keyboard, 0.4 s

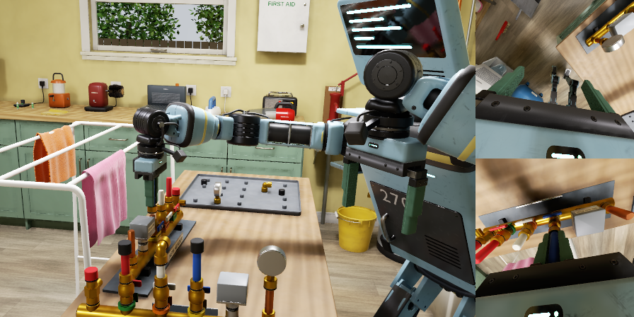R -213 389 1047, -1 100 0, -16 0 -99, 15. L 224 233 611, 0 100 0, -50 0 87, 110. Base. Camera 556, 1 25 97, 100 -4 0

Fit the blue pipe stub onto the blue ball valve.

R> f10 x8
